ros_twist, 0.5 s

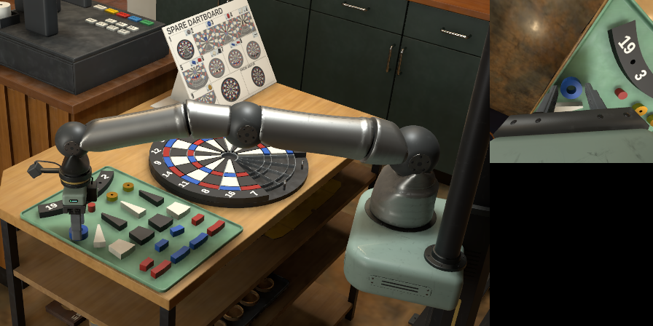R 733 251 28, 0 0 -100, 35 -94 0, 52. Base. Camera 75 1518 1029, 19 -84 -50, -96 -26 7

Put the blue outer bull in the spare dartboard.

twist: {linear: {x: 0.000, y: 0.000, z: 0.013}, angular: {x: 0.00, y: 0.00, z: 0.00}}
gripper: {position: 0.001}
cmd_vel: {linear: {x: 0.000, y: 0.000}, angular: {z: 0.000}}
